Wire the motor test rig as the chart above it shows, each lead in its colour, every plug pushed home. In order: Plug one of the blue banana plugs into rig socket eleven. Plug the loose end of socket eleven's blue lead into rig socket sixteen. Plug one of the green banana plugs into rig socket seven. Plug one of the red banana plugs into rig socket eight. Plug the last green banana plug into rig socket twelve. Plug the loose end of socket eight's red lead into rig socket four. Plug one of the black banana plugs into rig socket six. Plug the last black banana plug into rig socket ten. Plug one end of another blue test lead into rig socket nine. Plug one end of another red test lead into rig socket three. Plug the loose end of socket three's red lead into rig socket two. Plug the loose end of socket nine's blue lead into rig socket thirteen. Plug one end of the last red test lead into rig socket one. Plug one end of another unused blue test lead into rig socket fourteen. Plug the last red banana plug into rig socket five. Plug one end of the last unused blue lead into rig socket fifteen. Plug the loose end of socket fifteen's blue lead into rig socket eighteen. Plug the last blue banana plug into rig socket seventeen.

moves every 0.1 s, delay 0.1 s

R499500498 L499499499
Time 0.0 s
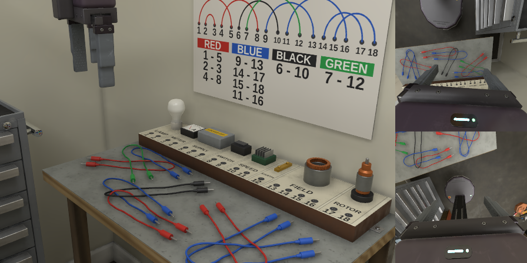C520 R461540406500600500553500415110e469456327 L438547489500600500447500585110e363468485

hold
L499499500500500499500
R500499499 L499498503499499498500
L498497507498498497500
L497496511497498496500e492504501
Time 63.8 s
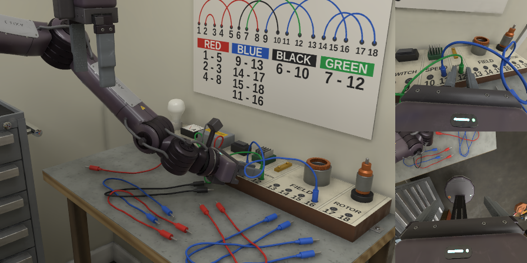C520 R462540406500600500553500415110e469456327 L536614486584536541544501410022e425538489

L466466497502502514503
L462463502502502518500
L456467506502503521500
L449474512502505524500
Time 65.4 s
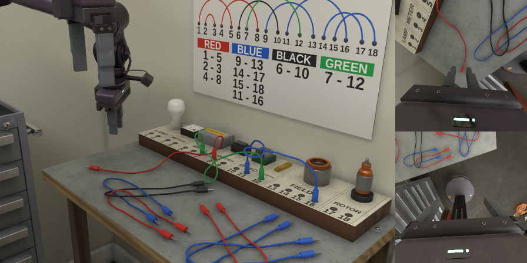C520 R461539406500600500553500415110e469456327 L444600515492598520476518405025e382507508

L465532512495506517500
L475535508496505514500
L484533504496504510500
L490523501498502506500
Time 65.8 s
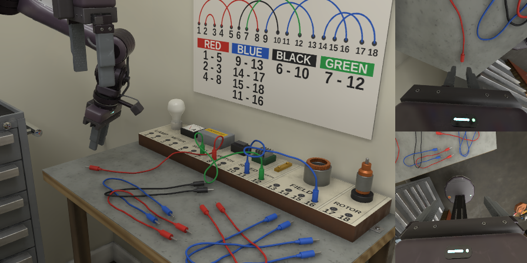C520 R461540406500600500553500415110e469456327 L431614520470594515465503406025e387511508

L494513500499501503500
L497506499500501501500
hold
hold
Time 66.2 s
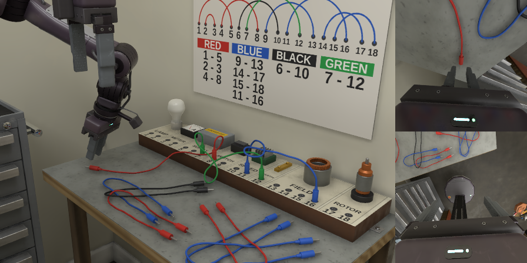C520 R461540406500600500553500415110e469456327 L429620520466593514463500407025e391515507

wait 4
L500499498
hold
hold
L500499499
hold
hold
L500505499500499500500
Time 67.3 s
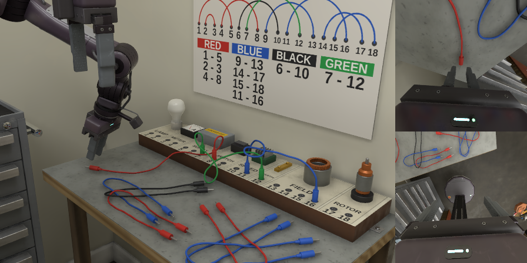C520 R461540406500600500553500415110e469456327 L429620520467593514463500407025e391515507

L501511499499498500500
L501517499499497499500
L501519499500497499500
L500515499
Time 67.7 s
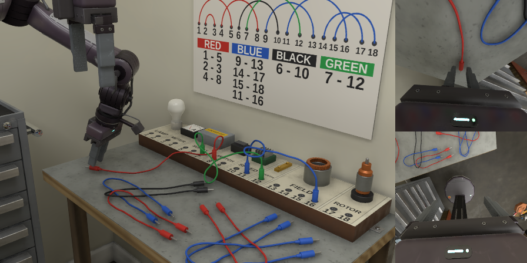C520 R461540406500600500553500415110e469456327 L430626520467594512466500406025e393517507

L500509499
L500504499
hold
hold
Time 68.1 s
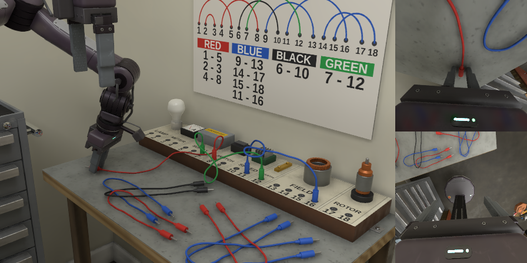C520 R461540406500600500553500415110e469456327 L430630520467594512467500406025e395520507

L499499499500500500475
hold
hold
hold
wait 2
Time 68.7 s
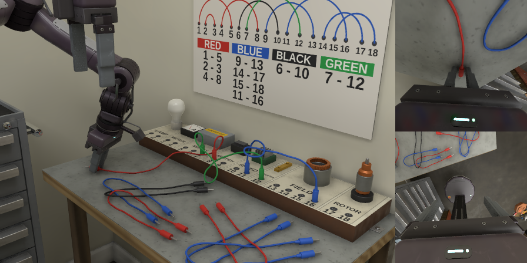C520 R461540406500600500553500415110e469456327 L430630520467594512467500406015e395520507

hold
hold
L500495499
L501489499500500499500
L505479501503498496500
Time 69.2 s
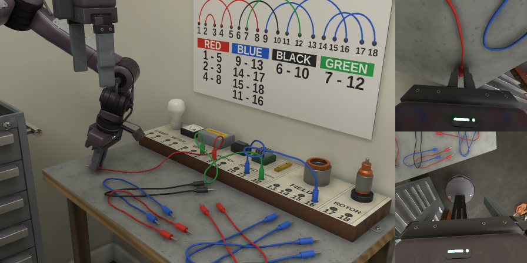C520 R461540406500600500553500415110e469456327 L430629520467594512467500406012e395520507

L511471504506495492500e486484502
L522467510511489483500e476484503
L533466516516484475500e470488503
L539470518517482470500
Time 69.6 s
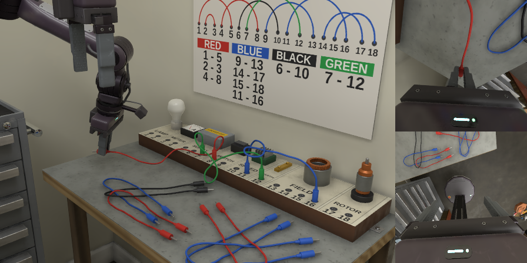C520 R461540406500600500553500415110e469456327 L437617524483596521480517404012e387514508

L541477518516481466500e468509503
L540483519514481464500
L539486519512482463500
L541489518510484461500
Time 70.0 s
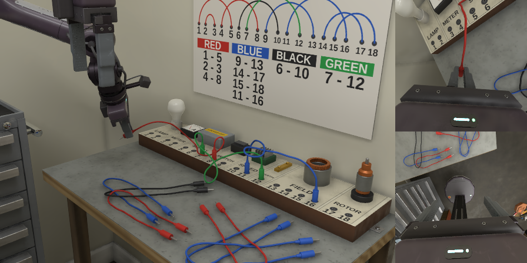C520 R461540406500600500553500415110e469456327 L455607533522588543523538410012e372515509

L541490517508486461500
L537492516505488462500e489520499
L534493515504490463500e496525499
L531499516503492467500
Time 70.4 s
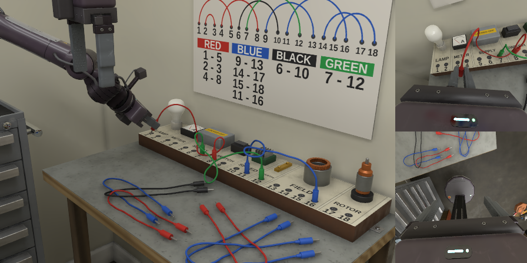C520 R461540406500600500553500415110e469456327 L472603541555560558559521422012e365522509

L528506515502495472500
L521511510502498481500
L511515505501500491500
L504513501
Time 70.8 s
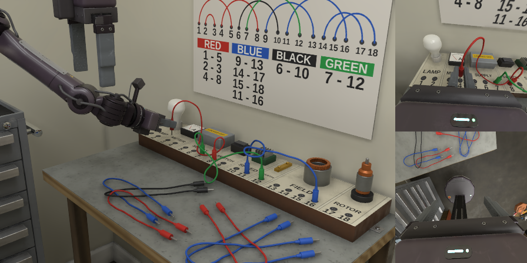C520 R462540406500600500553500415110e469457327 L483606547567537564569500427012e372531509

L501508499
L501504499
hold
hold
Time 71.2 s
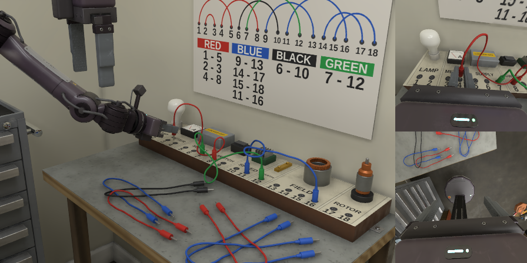C520 R461540406500600500553500415110e469457327 L484610547568536563568499427012e375534509

hold
hold
L499501499501500500500
L499504499502499500500
L501506500
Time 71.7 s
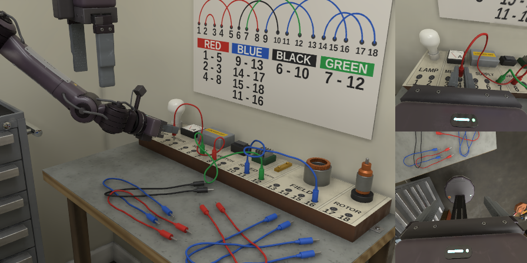C520 R461540406500600500553500415110e469457327 L484610548568536564568500427012e376534509

L503506501
L502507500
L500507498
L499505498
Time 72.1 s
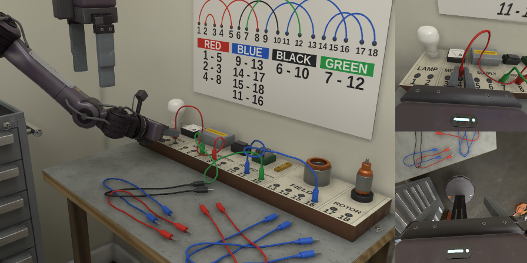C520 R461540406500600500553500415110e469457327 L484613548568535565569500428012e379536508

hold
hold
hold
L499503498
L499506498
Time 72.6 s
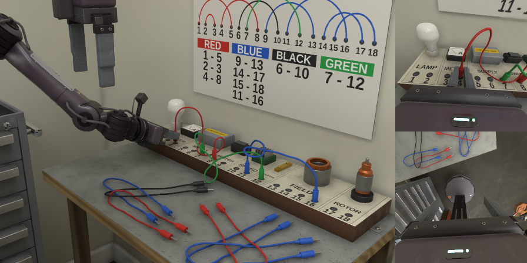C520 R461540406500600500553500415110e469457327 L484615548568535565569501428012e379537508

L499509499
L499511499
L499513499
L499513499
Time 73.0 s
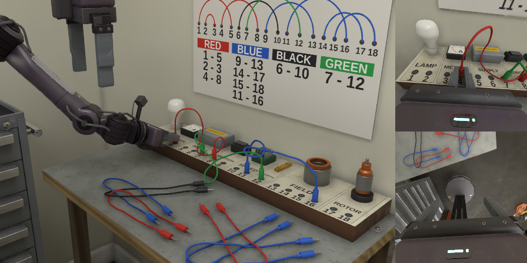C520 R461539406500600500553500415110e469457327 L484616548568534565569500428012e381538508

hold
hold
hold
hold
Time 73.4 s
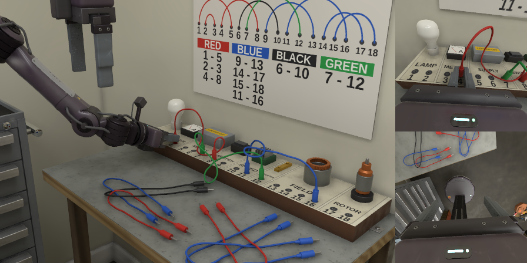C520 R461539405500600500553500415110e469456327 L484616548568533566569500428012e382539507

L499507499500500501500
L499501499501500500510
L499499499
hold
